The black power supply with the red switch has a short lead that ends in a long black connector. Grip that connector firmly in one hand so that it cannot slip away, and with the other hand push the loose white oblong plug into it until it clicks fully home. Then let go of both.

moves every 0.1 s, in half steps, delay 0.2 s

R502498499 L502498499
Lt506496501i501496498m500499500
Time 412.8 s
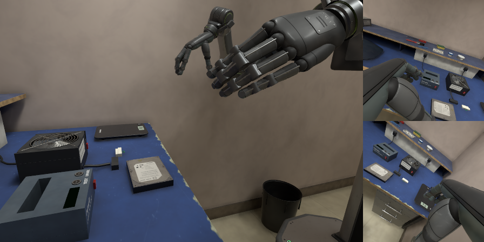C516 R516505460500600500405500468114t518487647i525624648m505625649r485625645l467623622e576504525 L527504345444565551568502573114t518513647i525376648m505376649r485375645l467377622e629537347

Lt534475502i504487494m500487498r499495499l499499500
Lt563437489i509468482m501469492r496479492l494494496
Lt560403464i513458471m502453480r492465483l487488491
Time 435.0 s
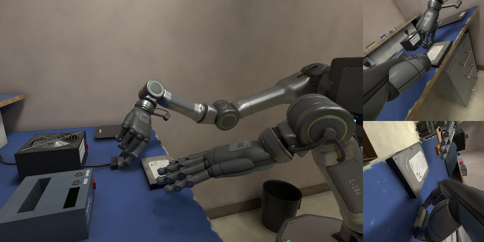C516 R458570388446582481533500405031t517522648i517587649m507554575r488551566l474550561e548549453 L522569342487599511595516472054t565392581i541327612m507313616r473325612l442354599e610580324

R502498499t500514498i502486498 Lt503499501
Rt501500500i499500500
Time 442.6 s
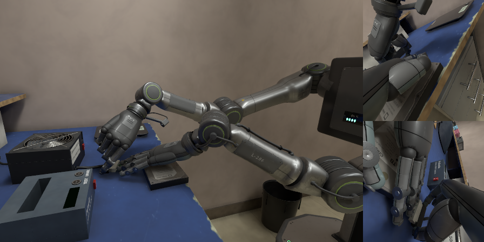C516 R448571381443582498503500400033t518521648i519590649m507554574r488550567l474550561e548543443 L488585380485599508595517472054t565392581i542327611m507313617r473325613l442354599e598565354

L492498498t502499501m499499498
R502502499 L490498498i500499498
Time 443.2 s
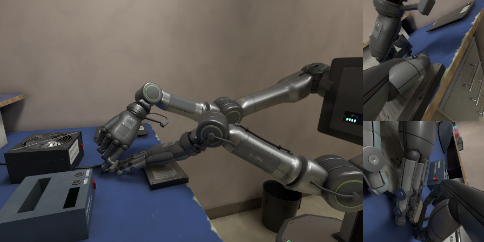C516 R447571381442582498503499400033t516521648i518590649m507554574r488550567l474550561e548543443 L486584380484598508594518472052t566391581i541327612m508316620r474327615l442354599e597564353

L488498497t502500500
Rt509538489r499501499 L488498497t503500500
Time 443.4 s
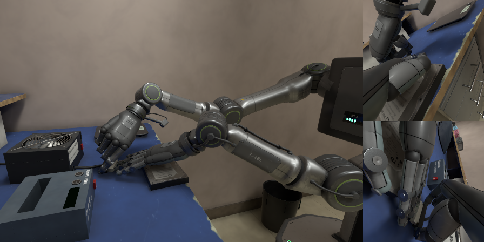C516 R447571381442582498503499400033t514521648i518590649m507554574r488550567l474550561e548543443 L485584380484598508594518472053t565391581i540326611m508316620r474327615l442354599e597564353

R507504497 L488496497
L488496499t499500500
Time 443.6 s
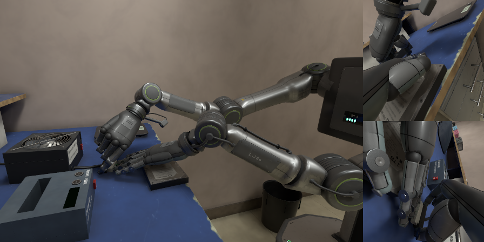C516 R447571381442581497503499400033t513521648i518590649m507554574r488550567l474550561e548543443 L485584380483598508594518472053t566391581i540326611m509315619r474327615l442354599e597563353

R509504498 Lt497500500m498498497r498497496
Lt498500500
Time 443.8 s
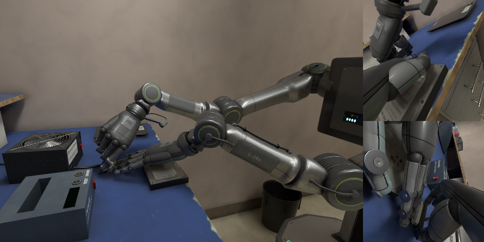C516 R447571381442581497503499400033t514521648i518590649m507554574r488551566l474550560e548543443 L484584380483598508594519472053t568391581i540326611m509315619r475327615l442354599e596563353

hold
Rt510539489i505463489 Lt502500500
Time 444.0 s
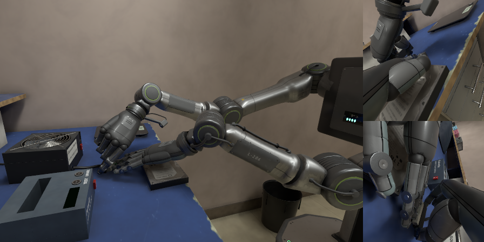C516 R447571381442581497503499400033t514521648i518590649m507554574r488551566l474550560e548543443 L484584380482598508594519472052t565391581i540326611m509317621r475327616l442354599e596562353

Lt503500501
hold
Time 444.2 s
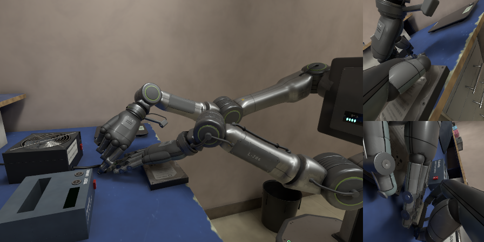C516 R447571381442581497503499400033t515521648i517590649m507554574r488551566l474550560e548543443 L484584380482598508594520472052t566391581i540326611m509317621r475328616l442354599e596562353

L496500499500500490500t499500500
L498500500501500488500t497501499
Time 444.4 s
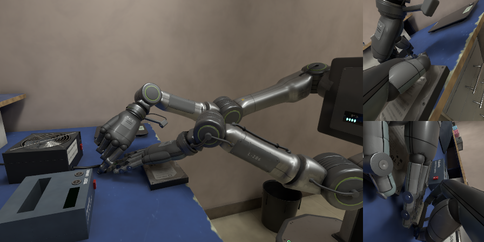C516 R447571381442581498503499400033t515521648i517590649m507554574r488551566l474550560e548543443 L484584380482598509594520472052t568391582i540326611m509317621r475327616l442354599e596562353

L498498500499500485500t498500499
L498498500499500485500
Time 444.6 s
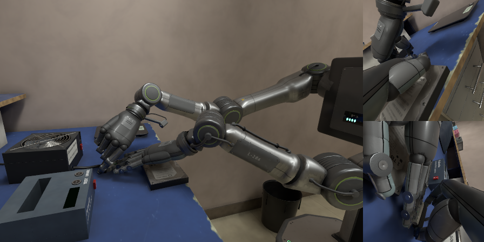C516 R447571381442581498503499400033t515521648i517590649m507554574r488551566l474550560e548543443 L484584380483598509594519472052t566391581i540326611m509317621r475327616l442354599e596562353

R509504498 L496496499499500485500t502500500
Lt503500501
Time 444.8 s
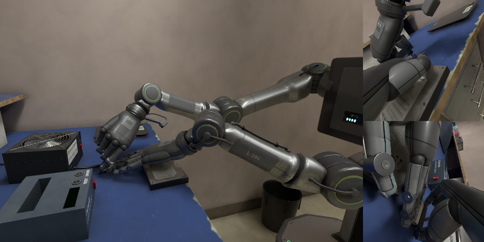C516 R447571381442581498503499400033t515521648i517590649m507554574r488551566l474550560e548543443 L484584380485599509595517472052t566391581i540326611m509317621r475327616l442354599e595561353

L494498501
L492500500t498500500
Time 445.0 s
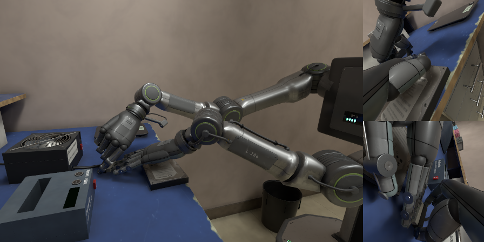C516 R447571381442581498503499400033t515521648i517590649m507554574r488551566l474550560e548543443 L484583380486599509595516472052t567391581i540326611m510317621r475327616l442354599e595560352

Rt511539488
L492500500
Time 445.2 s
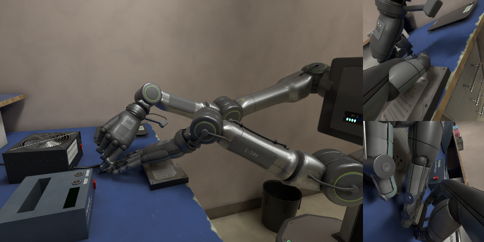C516 R447571381442581498503499400033t515521648i517590649m507554574r488551566l474550560e548543443 L484583380487599509595515472052t568391582i540326611m510317622r475328616l442354599e594559352

L492500500t500500499
R509506496 L490500500t502500500
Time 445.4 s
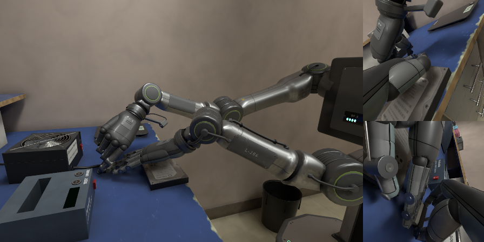C516 R446571381442581498503499400033t515521648i517590649m507554574r488551566l474550560e548543443 L484583380486599509595515472052t566391581i540326611m510318622r475328617l442354599e594559352

Lt503500501
R511506496
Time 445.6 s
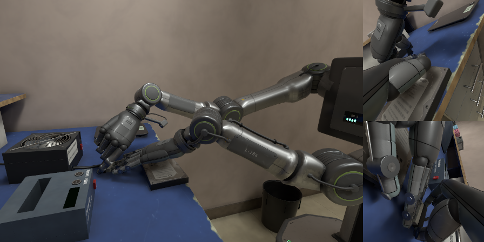C516 R446571381442581498502500400033t516521648i517590649m507554574r488551566l474550560e548543443 L483583380486599509595516472052t566391581i540326611m510318622r476328617l442354599e594559352

Lt498500500
R502500500500500500500 L500500498500500500500
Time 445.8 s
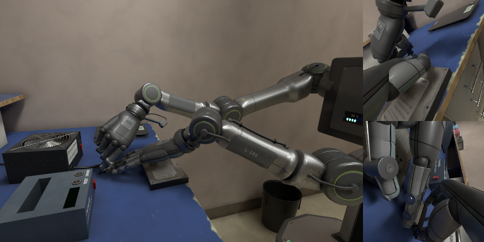C516 R446571381442581498502500400033t516521648i517590649m507554574r488551566l474550560e548543443 L483583380486599509595516472052t568391582i540326611m510318623r476329618l442354599e594559352

Lt498500499
L500498500
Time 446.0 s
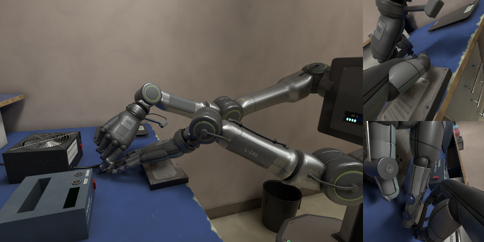C516 R446571381442581498502500400033t516522648i517590649m507554574r488551566l474550560e548543443 L483583380485599509595517472051t566391581i540326611m510318623r476329618l442354599e595560352

Lt502500500m497496495
Rt508538489i505463489 Lt503500501r498497495
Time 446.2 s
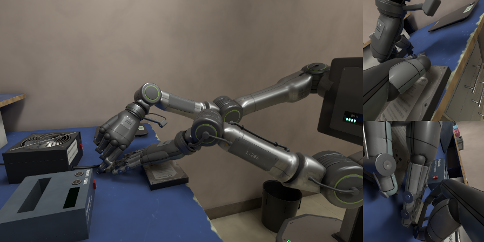C516 R446571381441581498503500400033t518522648i517591649m507554574r488551566l474550560e548542443 L483584380484598509594517472052t566391581i540326611m510317622r475328616l442354599e595561352

hold
Rt507535491i504464490 Lt498500500r498497496
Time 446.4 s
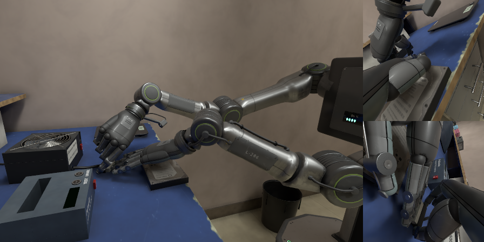C516 R446571381441581498503500400033t518522648i518591649m507554574r488551566l474550560e548542443 L483583380485598509595517472052t567391581i540326611m509317621r475327616l442354599e595560352

Rt503518497i501482497 L510492500501500494500
Rt500500499i501500500 L526488502500500490500t498500499
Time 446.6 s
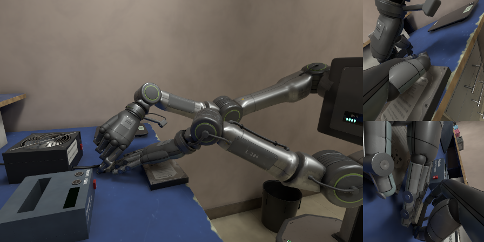C516 R446571381441581498503500400033t518522648i517590649m507554574r488551566l474550560e547542443 L484583380485599509595517472052t568391582i540326611m509317621r475327615l442354599e595560352

R504502501t501500500i501501500 L544472496501500488500m498498497r499499498
Rt501499500 L556454489500500490500t502500500m499499498r499499498
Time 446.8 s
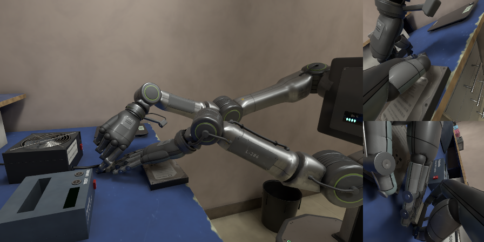C516 R446571381442581498503500400034t517521648i517591649m507554574r488551566l474550560e548543443 L485583380487599509595515472053t566391581i540326611m507314618r473325613l442354599e595560352

Ri500499500 L562444472t503500501
Rt501499500i501500500 L566440456
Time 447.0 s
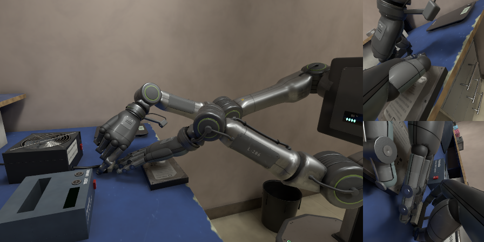C516 R446571381441581498503500400036t517520648i517594649m507554574r488551566l474550560e548543443 L490580379490599509595512472052t566391581i540326611m507316620r473325613l442354599e596562352

Rt502495500i501504500m500500501r500499501l500499501 L567446442t498500500
Rt502490500i501508500m500499506r500498505l501498504 L569448436
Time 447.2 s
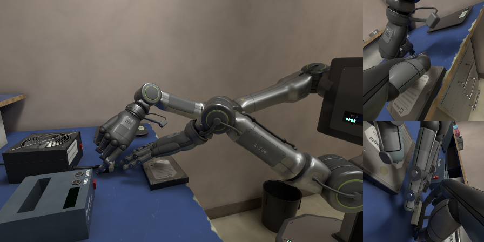C516 R446571381442581498502500400036t517519648i517594649m507554574r488551566l474550560e548543443 L495575376491599509595511472052t569391582i540326611m507317621r472324611l442353599e597565351

R504492499t502487500i501513500m500497509r500499504l500499503 L566452438
R504478499t502486500i501514500m500498509r500498508l501498506 L563454441t500500499
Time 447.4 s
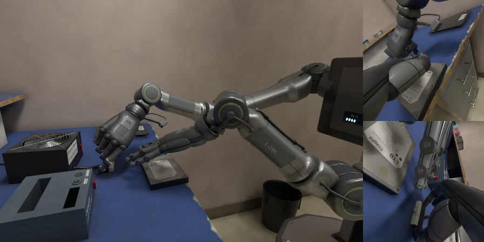C516 R446571382441581498502500400039t517518648i518595649m507554575r488550567l474549561e548543443 L499572372491599509595512472052t567391582i540326611m507317621r472324611l442353599e598566349

R506456499i501510500m500500507l500499504 L556458447t502500500
R508434500t500499500i499500500m500501505r500500504l500500504 L550462452t503500501
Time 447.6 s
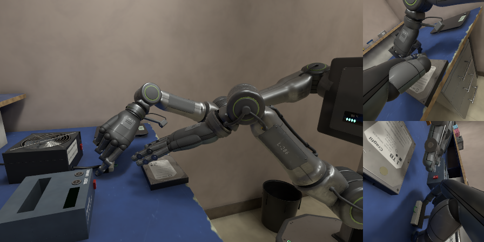C516 R446571382442581498502500400051t518509648i518604649m507551581r488549571l474548564e548543443 L505568367491599509595512472052t566391581i540326611m507317621r472324611l442353599e599568346

R518420500t499504500i499494500r500500503l501500502 L545466459
R531412501t499505500i499493500m500500502l501500502 L537472466t498501500
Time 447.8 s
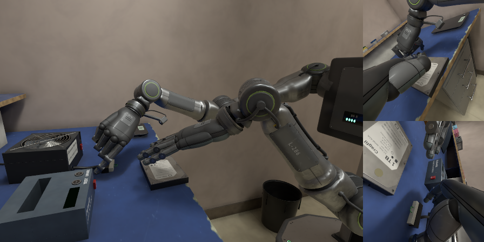C516 R446565381442581498502500400060t519503648i519610649m507552586r488548575l474547568e547541443 L510564361491599509595511472052t567391581i540326611m507317621r472324611l442353599e600570341

R541412501r500500502 L526480475
R543416502t500502500r500500502l500500502 Lt498500499
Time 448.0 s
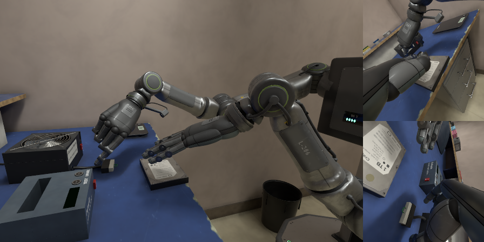C516 R448558382442581498502499400054t518507648i518604649m507552588r488548577l474547569e546540444 L514561358491599509595511472052t568391582i540326611m507317621r472324611l442353599e601570338

R541426499
R537434501l501499501 Lt502499500
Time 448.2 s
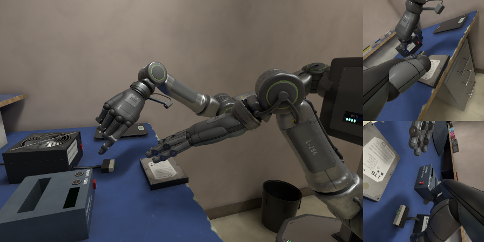C516 R452551382441581498502500400052t518508648i518603649m507552588r488548578l474547570e546540445 L515560357491599509595511472053t566392581i540326611m507317621r472324611l442353599e601570336

R533444500 Lt503500501
R529452501
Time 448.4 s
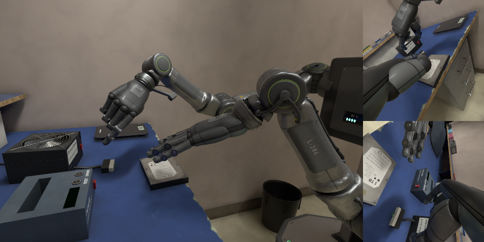C516 R454546382441581498502500400051t518508648i518603649m507552588r488548579l474547571e546540445 L515560357492599509595511472052t566391581i540326611m507317621r472324611l442353599e601570336

R521466499 Lt498501500
hold
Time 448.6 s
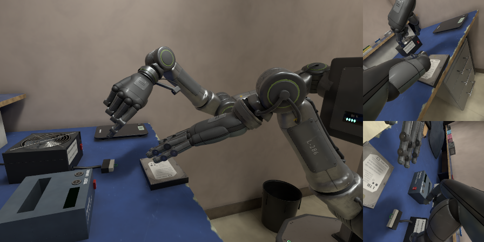C516 R457541382441581498502500400051t518509648i518603649m507552588r488548579l475546571e546539445 L515560357492599509595510472052t569391582i540326611m507317621r472324611l442353599e600570336

R506492499
Lt500500499
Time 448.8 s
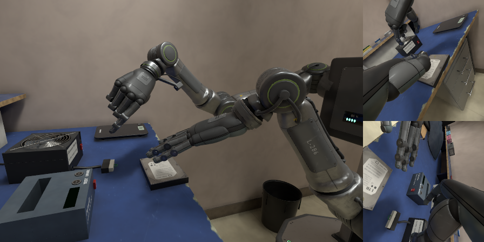C516 R459539382441581498502499400051t518509648i518603649m507552588r488548579l475546571e546538445 L515560357492599509595510472052t567392582i540326611m507317621r472324611l442353599e600570336

Lt502499500
Lt503499500
hold
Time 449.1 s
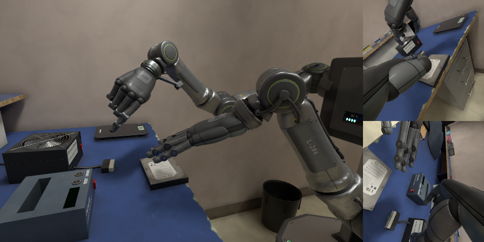C516 R459539382442581498502500400051t518509648i518603649m507552588r488548579l475546571e546538445 L515560357492599509595510472053t566392581i540326611m507317621r472324611l442353599e600570336

R502498500 Lt498500500
Lt497501499
